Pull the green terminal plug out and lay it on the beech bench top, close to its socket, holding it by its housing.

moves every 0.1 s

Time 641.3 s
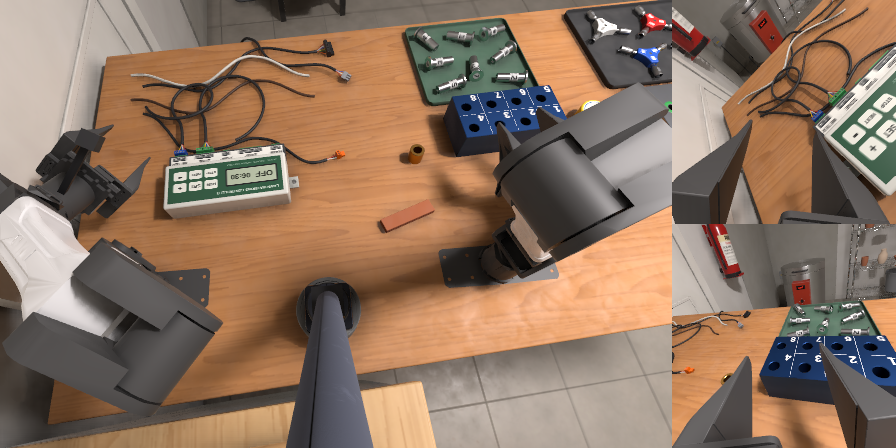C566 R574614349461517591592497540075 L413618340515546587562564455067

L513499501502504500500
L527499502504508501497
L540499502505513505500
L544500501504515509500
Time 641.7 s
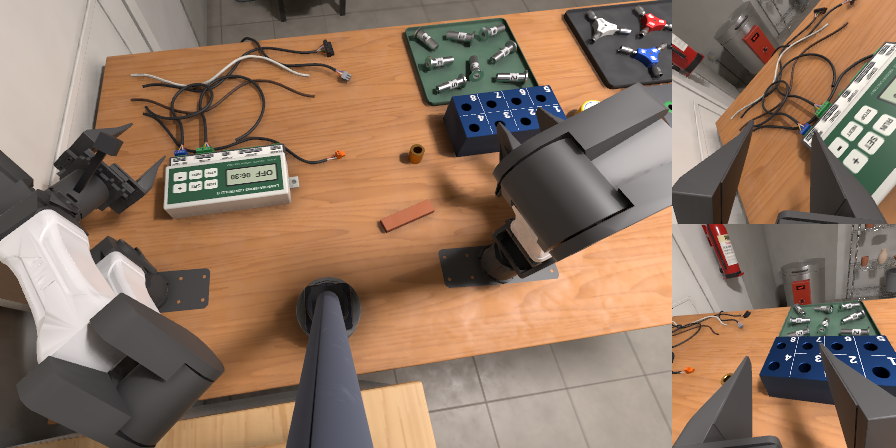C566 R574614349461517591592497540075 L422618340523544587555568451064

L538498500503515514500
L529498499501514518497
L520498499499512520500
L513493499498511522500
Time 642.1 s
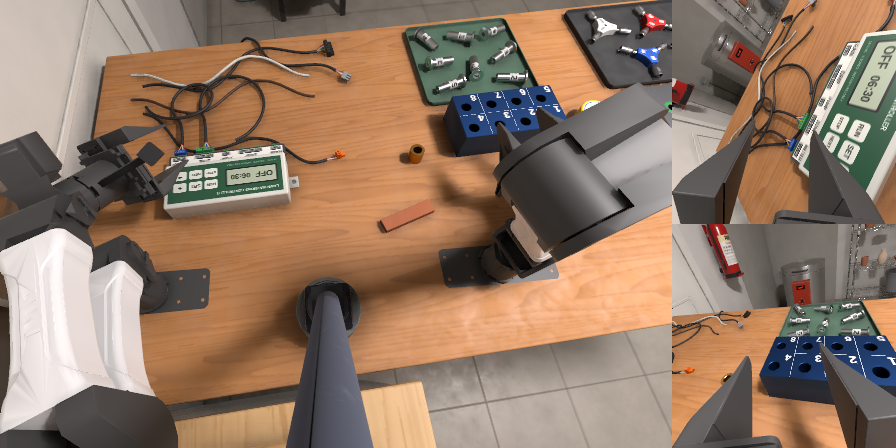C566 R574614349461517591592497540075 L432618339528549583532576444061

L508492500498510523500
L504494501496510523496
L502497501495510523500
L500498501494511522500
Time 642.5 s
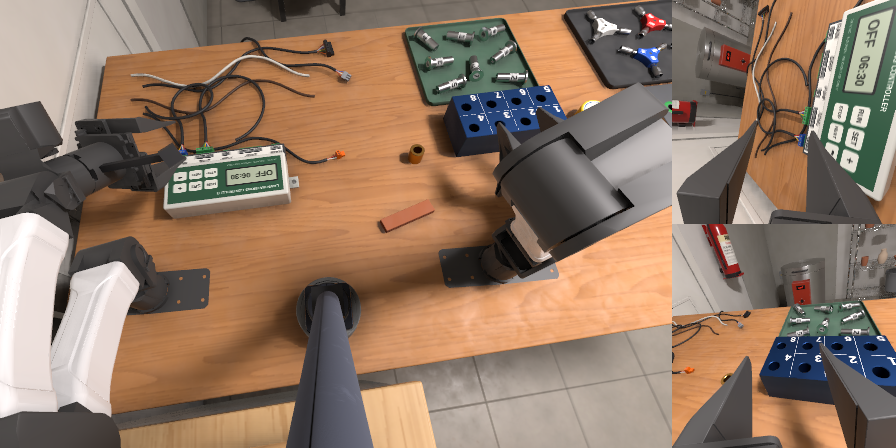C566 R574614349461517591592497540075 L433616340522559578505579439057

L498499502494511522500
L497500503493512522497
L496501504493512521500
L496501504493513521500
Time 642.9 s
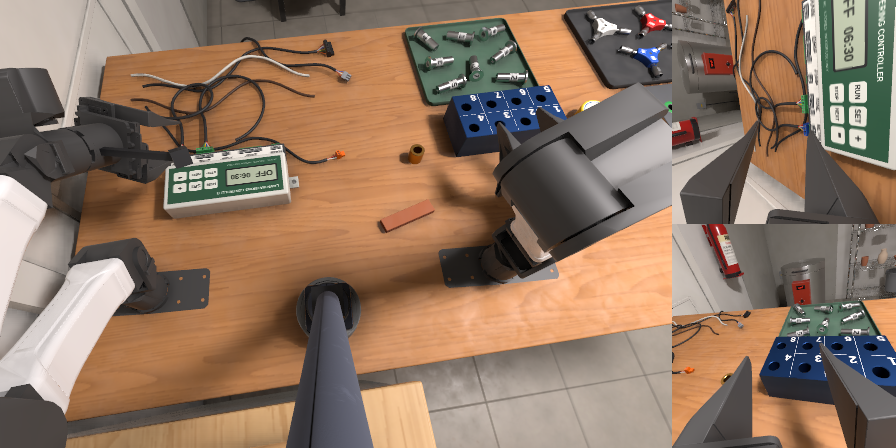C566 R574614349461517591592497540075 L432617341517569570477572434054

L495501504493513520500
L496502505493514520496
L496503506493514519500
L496504507493515519500
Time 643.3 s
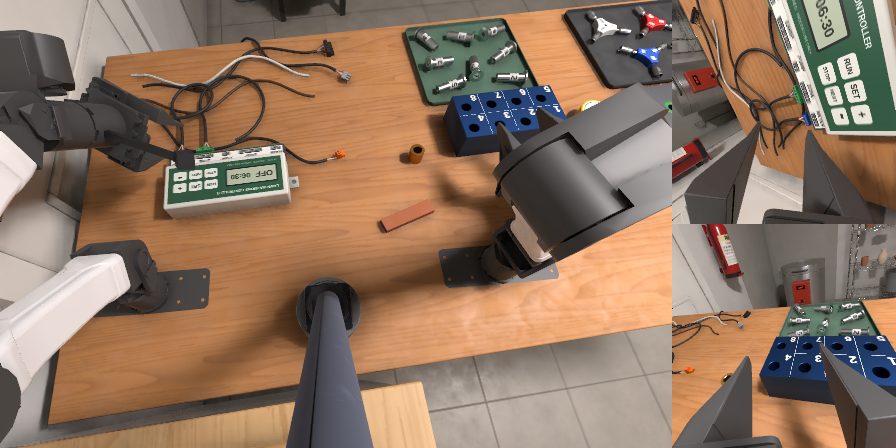C566 R574614349461517591592497540075 L431618342511578562452558435050

L496505508492516518500
L497505509492516518497
L498506510492517517500
L499507510493517516500
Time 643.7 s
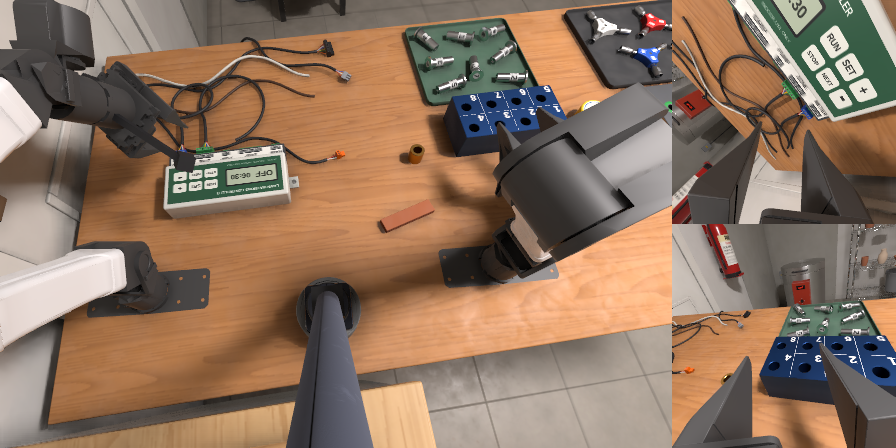C566 R574614349461517591592497540075 L430621346505585553430541442047

L500508511492518516500
L501508511492518515500
L502509511492519514500
L502510512492519514500
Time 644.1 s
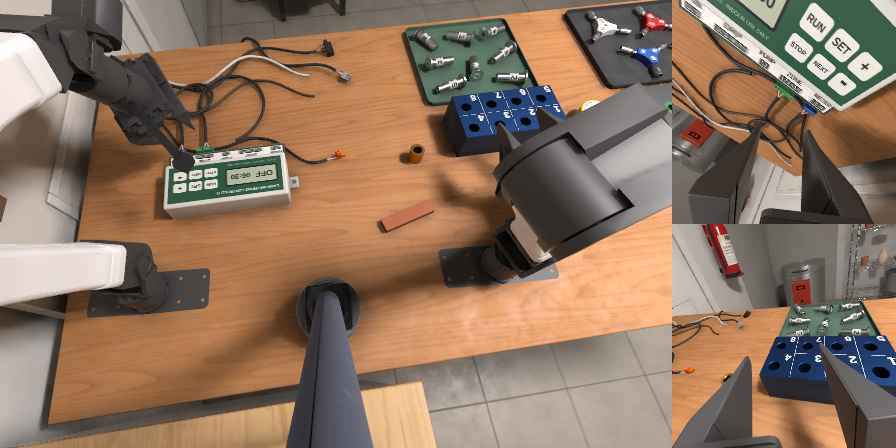C566 R574614349461517591592497540075 L430624349501589545414523456047

L504512512491520513500
L506513512491520513500
L507514511492519511500
L506513510494517509500
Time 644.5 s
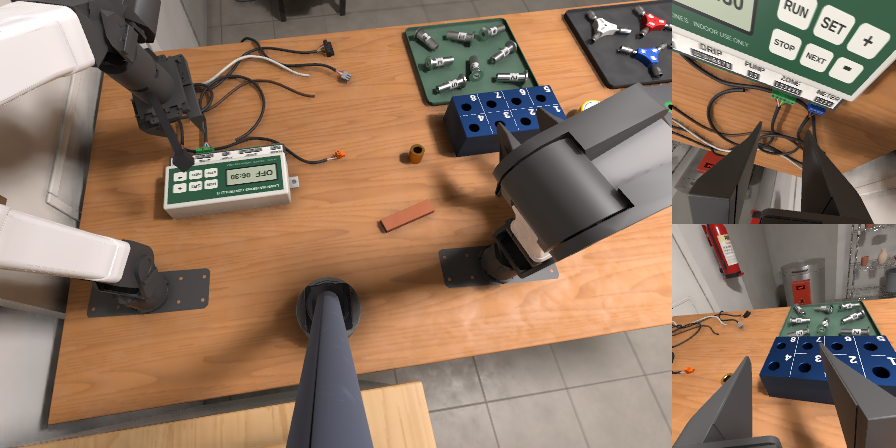C566 R574614349461517591592497540075 L432628353498593536404507475047

L505510507495513507500
L504507506497510505500
L503504505498506503500
hold
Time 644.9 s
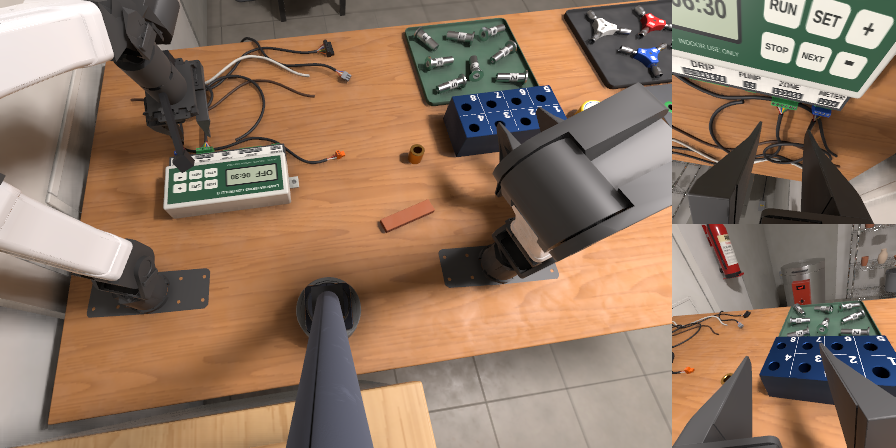C566 R574614349461517591592497540075 L433631354497595533401502485047

hold
hold
L502509502501501502500
L504520500501501503500
L503526499
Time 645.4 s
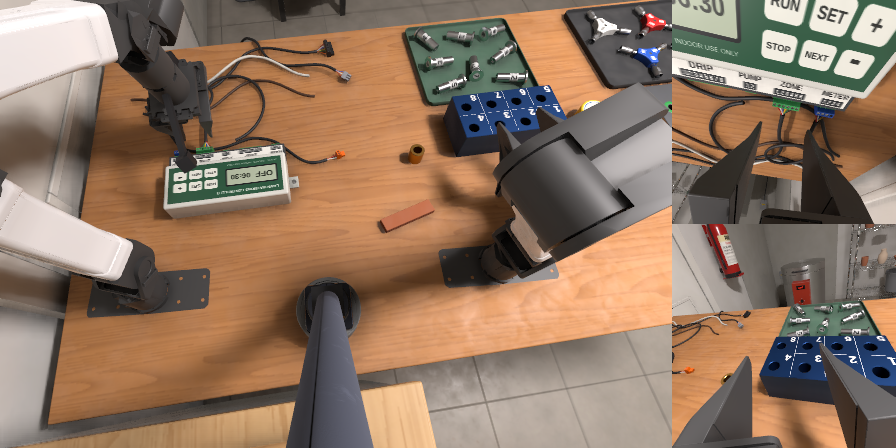C566 R574614349461517591592497540075 L433633355496594534401501485047

L501527497500500502500
L500521497
L501516498
hold
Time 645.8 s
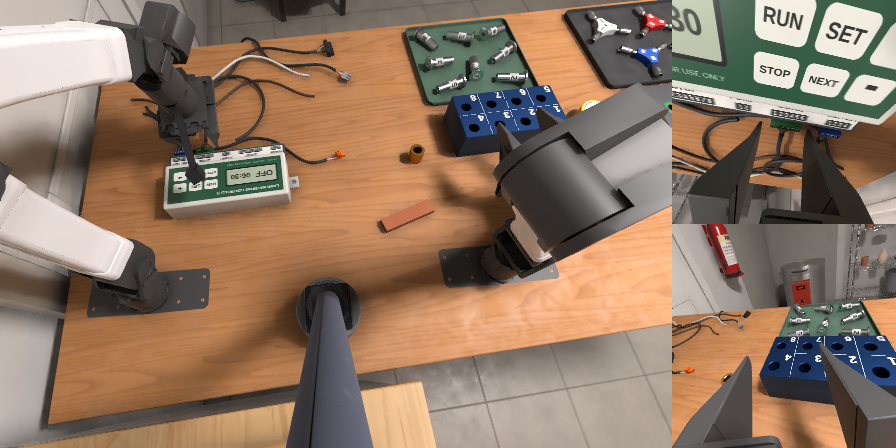C566 R574614349461517591592497540075 L434639355495594534401500486047

hold
hold
L500502499500499500500
L501499499502499500460
L501499499502500500460
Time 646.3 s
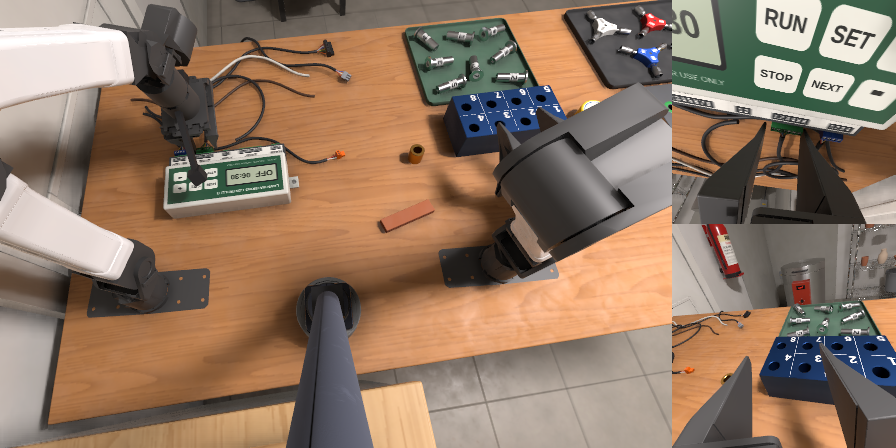C566 R574614349461517591592497540075 L434640355494594535401500485030

L501498499502500500462
L502498500
L502498502
L502493513506502501500
L501488525511505502500
L501482538516507504500
L501477550521509505500
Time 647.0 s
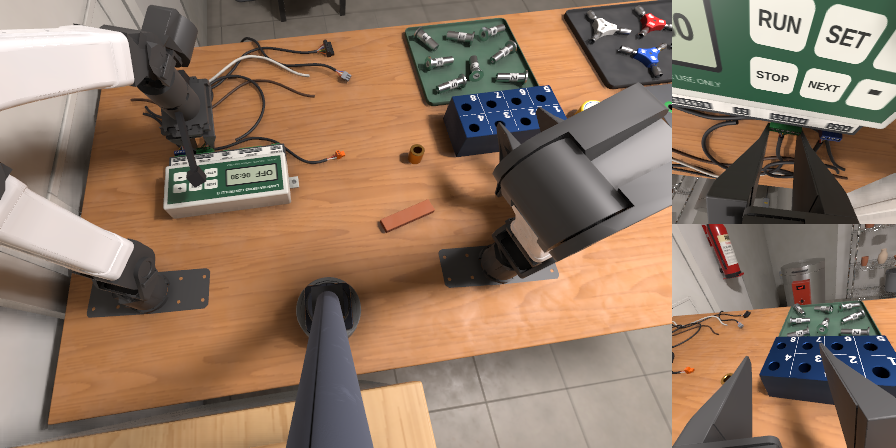C566 R574614349461517591592497540075 L434640355495593535401499488030

L500472563526509506500
L500468573531506505500
L500466574533488495500
L501466574534473486500
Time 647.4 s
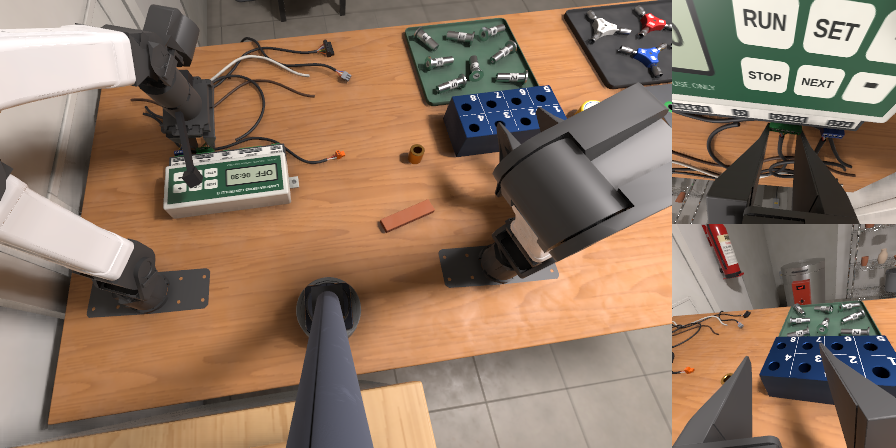C566 R574614349461517591592497540075 L434640355495593536400498493030

L501466574533487494500
L503465573532509505500
L503465572533500499500
L502465572533481489500
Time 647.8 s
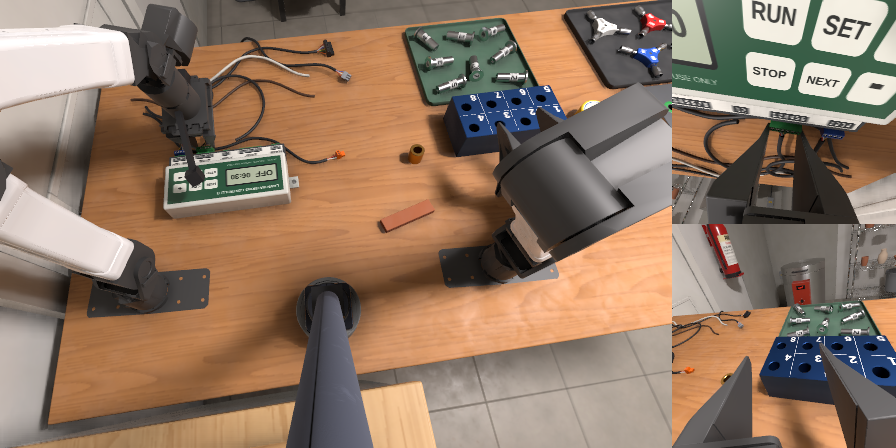C566 R574614349461517591592497540075 L434640355496593536401499490030

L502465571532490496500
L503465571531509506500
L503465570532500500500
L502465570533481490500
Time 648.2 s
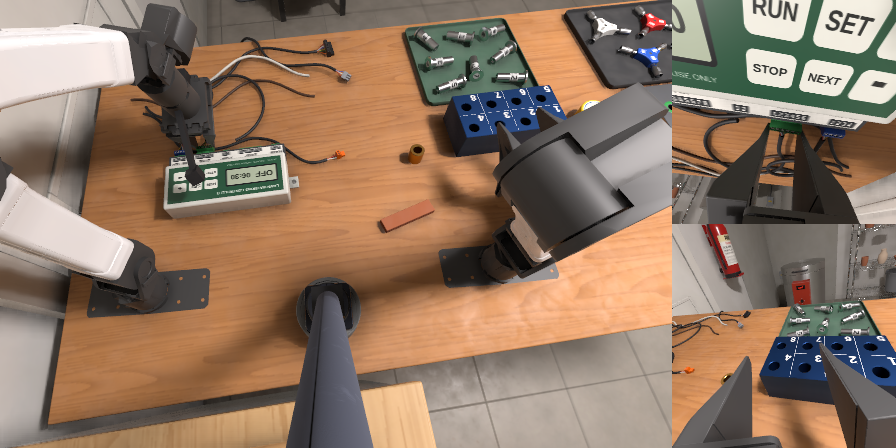C566 R574614349461517591592497540075 L434640356495593536401499489030

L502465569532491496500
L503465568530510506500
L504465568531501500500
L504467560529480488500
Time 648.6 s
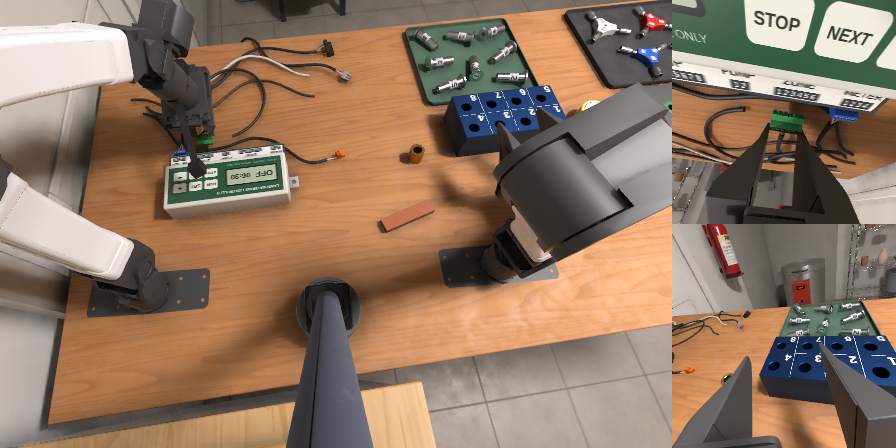C566 R574614349461517591592497540075 L433637364494587548401500488031

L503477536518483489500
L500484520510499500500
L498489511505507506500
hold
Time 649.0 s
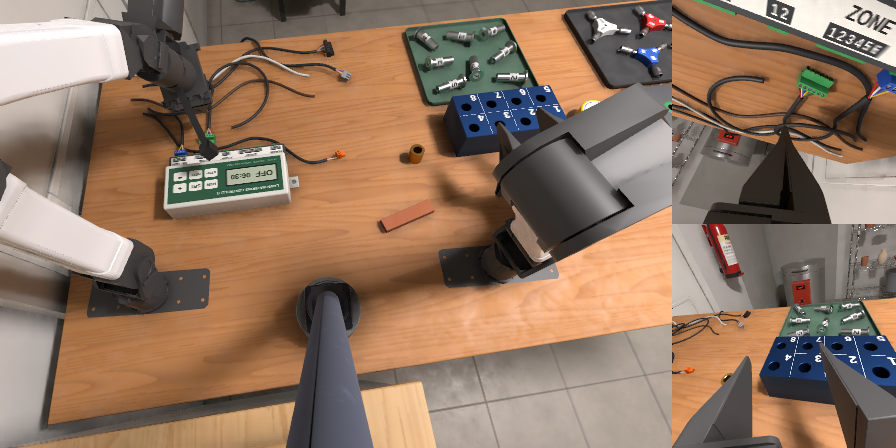C566 R574614349461517591592497540075 L434633372495581558402508480000

L499493507
hold
L500500500500500500500
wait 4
L500500499500501500540
L499501495497503501540
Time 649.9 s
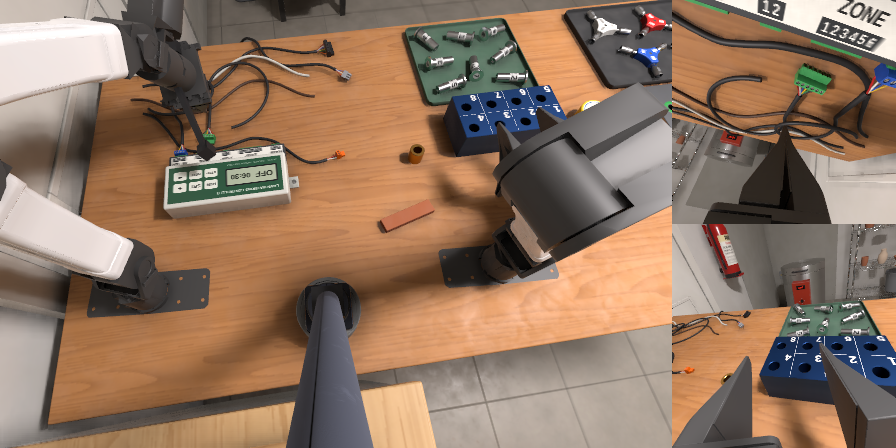C566 R574614349461517591592497540075 L434633372495581558402507481000

L499503490493506501540
L498506484489510502528
L496508483486512502500
L495513484485514503500
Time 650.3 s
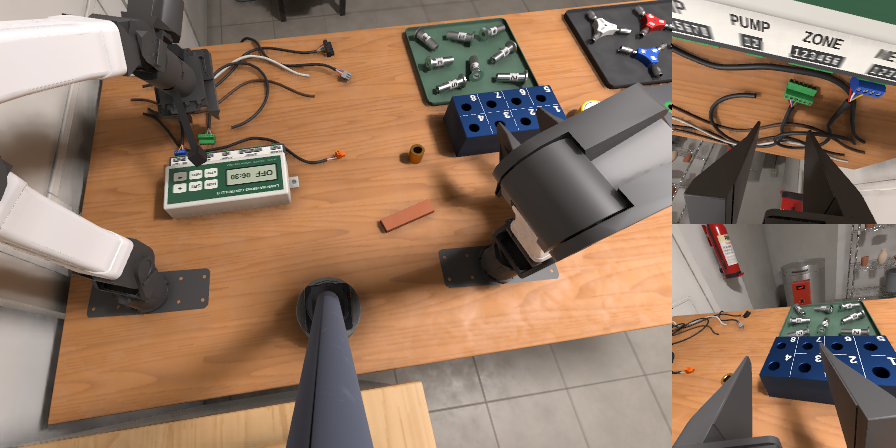C566 R574614349461517591592497540075 L433635367498587550401504490051

L496517486484514503500
L498519490487511502500
L499518494491508501500
L499515498495504501500
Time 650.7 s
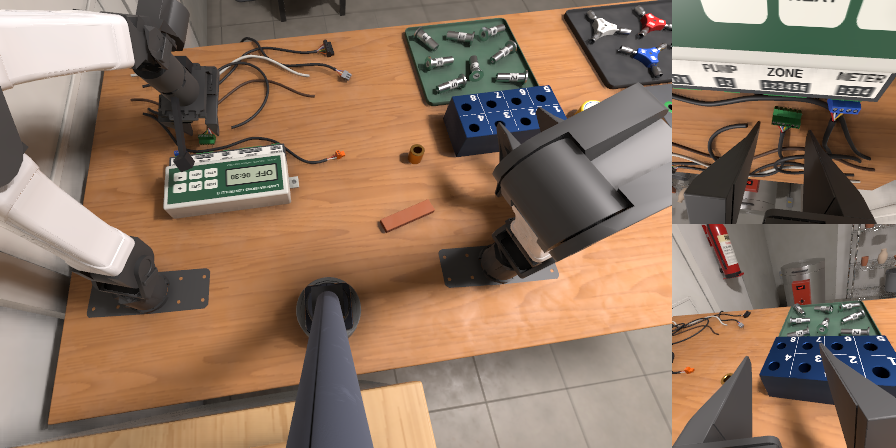C566 R574614349461517591592497540075 L432641363502593536400500503051

L499512500
hold
L499506500
hold
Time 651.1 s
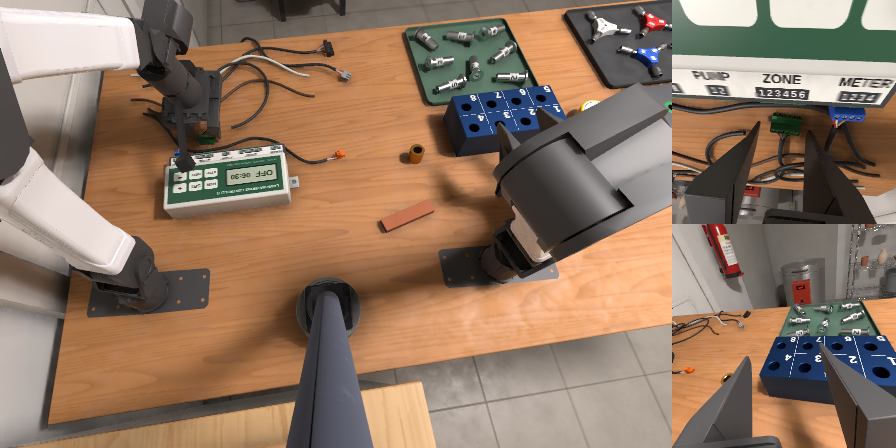C566 R574614349461517591592497540075 L432643364502593535400500504051

hold
L499506499
L499508500499501500460
L499507500499501500460
L499505499499501500460
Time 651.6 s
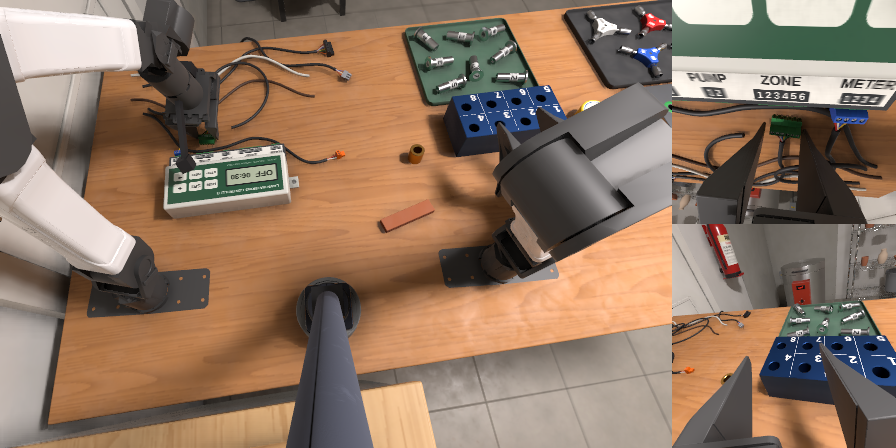C566 R574614349461517591592497540075 L432644364501594535400500505031

L499504499499500500469
L499502499
L499496499
L500488500
L500482502
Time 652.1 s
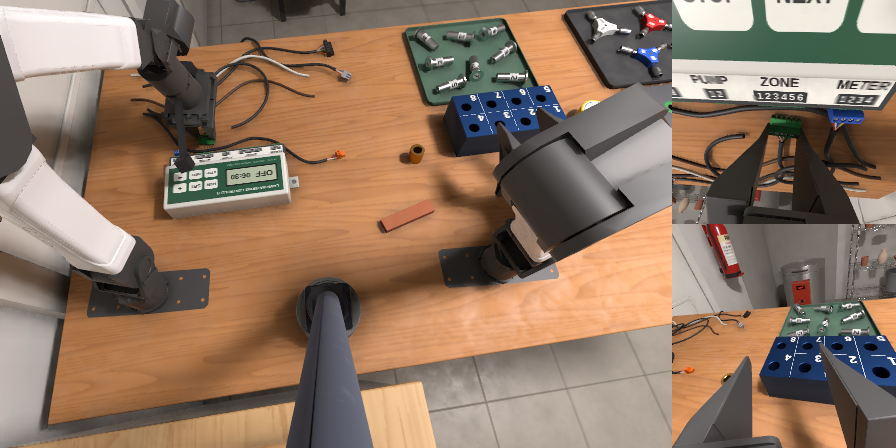C566 R574614349461517591592497540075 L432643363501594533400500505030

L501478506
L501481507
hold
hold
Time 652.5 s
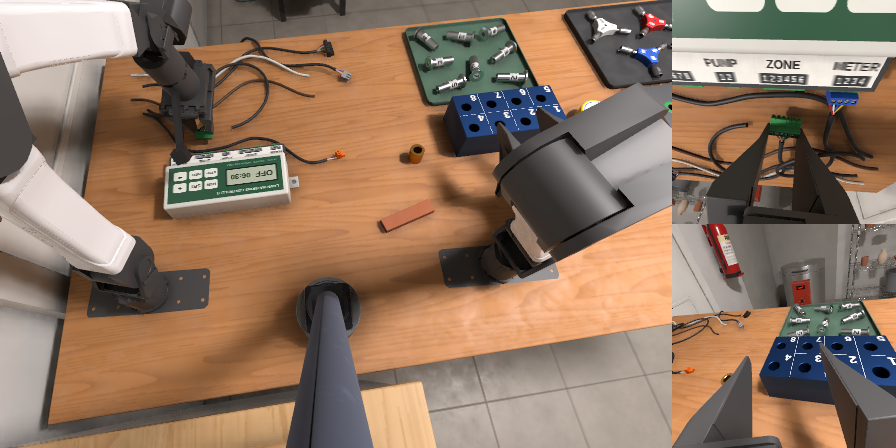C566 R574614349461517591592497540075 L432639364501595532400499505030

hold
L500501506
L499510507
L499515507503499499500
L498518503
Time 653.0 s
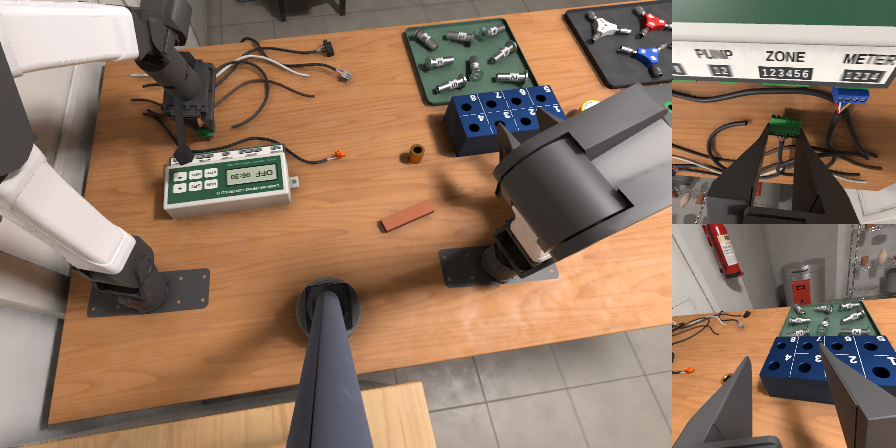C566 R574614349461517591592497540075 L432641366502593536400500504030

L499516500
L499513499
hold
hold
L500500500500500500500
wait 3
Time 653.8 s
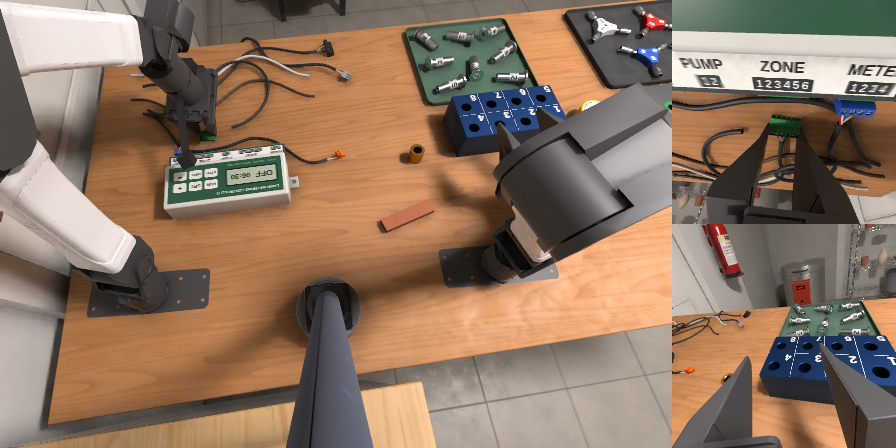C566 R574614349461517591592497540075 L432644366501594535400500504030

L500500500500500500514
hold
hold
hold
hold
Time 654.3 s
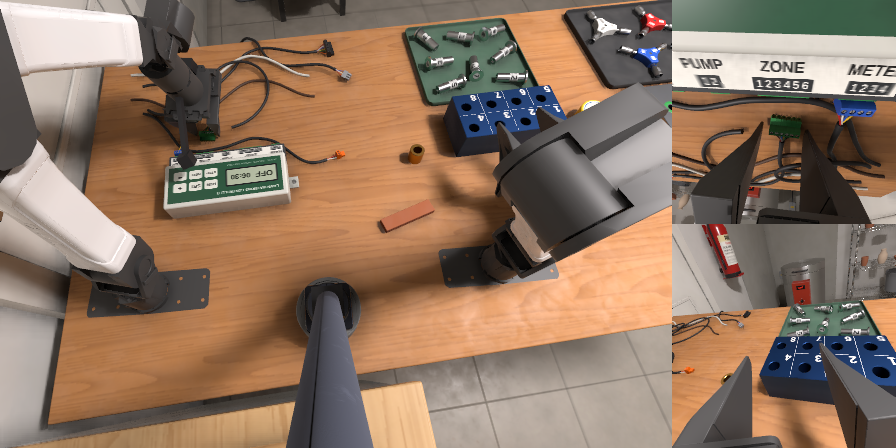C566 R574614349461517591592497540075 L432644366501594535400500504044

L499492500503500500500
L498480501508499499500
L498463504514499499500
L499449507520499500500
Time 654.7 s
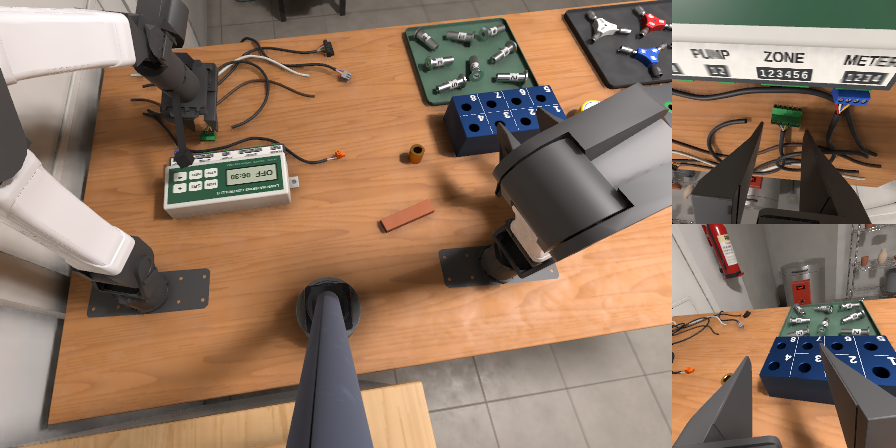C566 R574614349461517591592497540075 L432639366502591541400501504044

L498446511523498500500
L498450512524498500500
L498461512522498500500
L498471510518498500500
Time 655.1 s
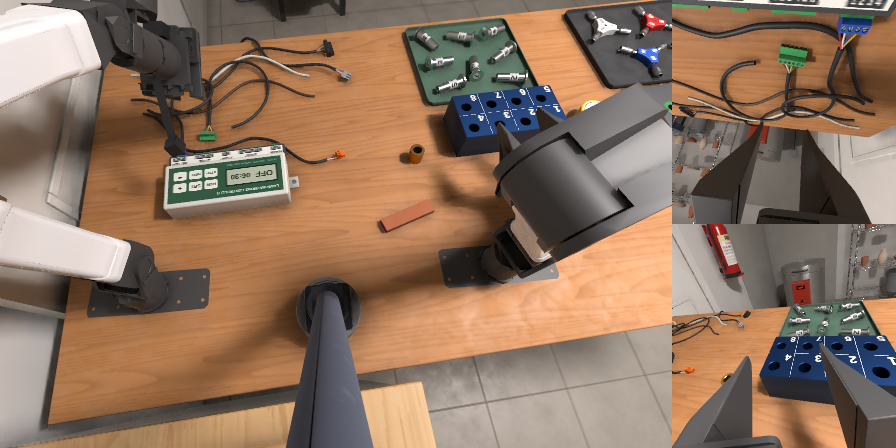C566 R574614349461517591592497540075 L431622371501577564400500502044

L499482507513499500500
L500490503
hold
hold
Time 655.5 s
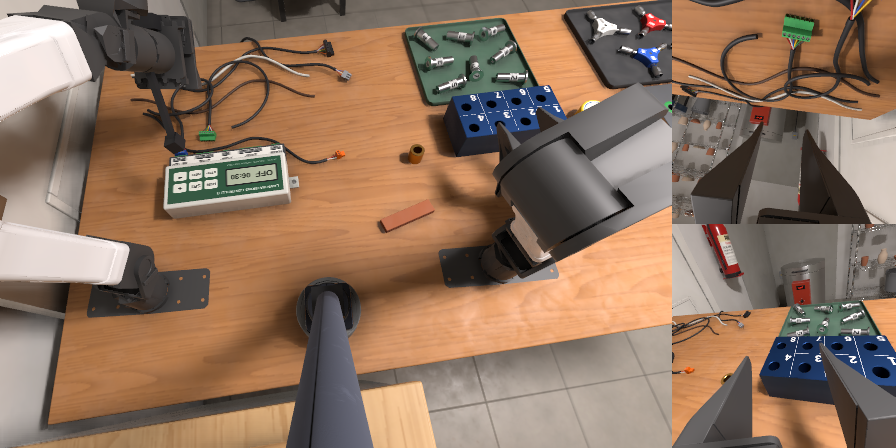C566 R574614349461517591592497540075 L431618372501570572400500501044

hold
hold
hold
hold
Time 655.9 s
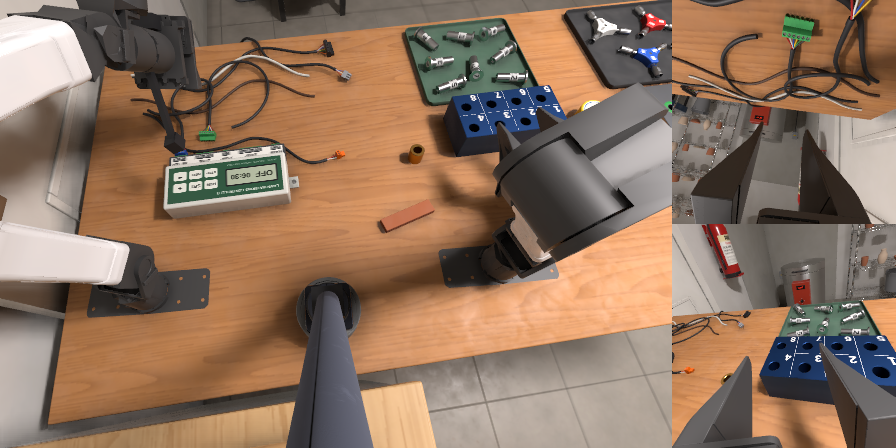C566 R574614349461517591592497540075 L431618372501570572400500501044

hold
hold
hold
hold
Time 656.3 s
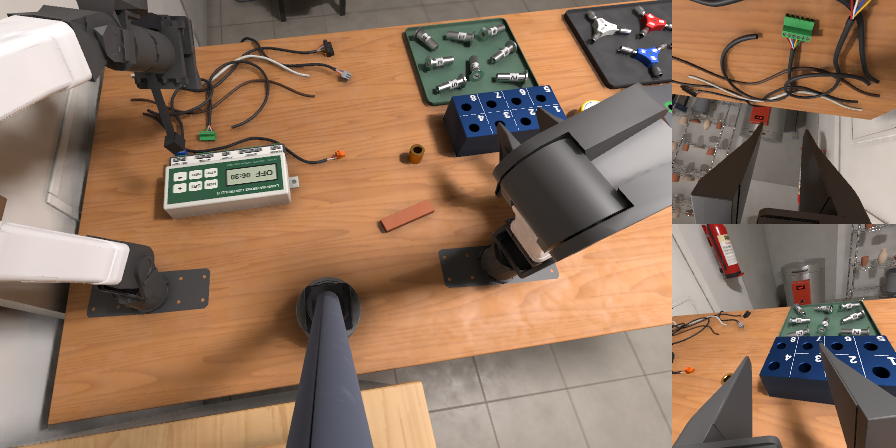C566 R574614349461517591592497540075 L431618372501570572400500501044

done
